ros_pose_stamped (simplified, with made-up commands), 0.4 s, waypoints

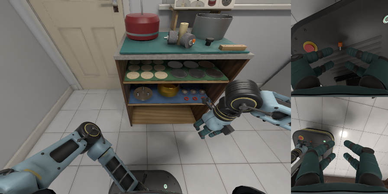R 304 -256 641, 0 -1 -100, 18 -98 1, 21, tips 19 -19 131, 19 18 131, -19 18 131, -19 -18 131. L 109 25 298, 0 0 -100, -36 -93 0, 25, tips 19 21 109, 19 -20 109, -19 -21 109, -19 21 109. Base. Camera 130 -1 1044, 68 -1 -73, -1 -100 0
right_pose: {position: {x: 0.3035, y: -0.2560, z: 0.6407}, orientation: {x: 0.996, y: 0.091, z: 0.000, w: 0.005}}
right_gripper: {position: 0.0205}
right_thumb: {thumb_x: 0.0186, thumb_y: -0.0187, thumb_z: 0.1306}
right_index: {index_x: 0.0186, index_y: 0.0181, index_z: 0.1310}
right_middle: {middle_x: -0.0186, middle_y: 0.0183, middle_z: 0.1307}
right_ring: {ring_x: -0.0186, ring_y: -0.0184, ring_z: 0.1309}
left_pose: {position: {x: 0.1091, y: 0.0246, z: 0.2976}, orientation: {x: 0.983, y: -0.183, z: 0.002, w: 0.002}}
left_gripper: {position: 0.0250}
left_thumb: {thumb_x: 0.0186, thumb_y: 0.0208, thumb_z: 0.1091}
left_index: {index_x: 0.0186, index_y: -0.0204, index_z: 0.1087}
left_middle: {middle_x: -0.0186, middle_y: -0.0205, middle_z: 0.1092}
left_ring: {ring_x: -0.0186, ring_y: 0.0208, ring_z: 0.1092}
base: {forward: 0.0000, left: 0.0000, turn_left: 0.000}

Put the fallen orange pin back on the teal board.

right_pose: {position: {x: 0.3033, y: -0.2561, z: 0.6406}, orientation: {x: 0.996, y: 0.091, z: 0.000, w: 0.005}}
right_gripper: {position: 0.0204}
right_thumb: {thumb_x: 0.0186, thumb_y: -0.0194, thumb_z: 0.1306}
right_index: {index_x: 0.0186, index_y: 0.0183, index_z: 0.1311}
right_middle: {middle_x: -0.0186, middle_y: 0.0186, middle_z: 0.1308}
left_pose: {position: {x: 0.1094, y: 0.0246, z: 0.2975}, orientation: {x: 0.983, y: -0.183, z: 0.002, w: 0.001}}
left_gripper: {position: 0.0253}
left_thumb: {thumb_x: 0.0187, thumb_y: 0.0209, thumb_z: 0.1092}
left_index: {index_x: 0.0186, index_y: -0.0207, index_z: 0.1089}
left_middle: {middle_x: -0.0186, middle_y: -0.0208, middle_z: 0.1093}
left_ring: {ring_x: -0.0186, ring_y: 0.0210, ring_z: 0.1093}
base: {forward: -0.0495, left: 0.0184, turn_left: 0.000}
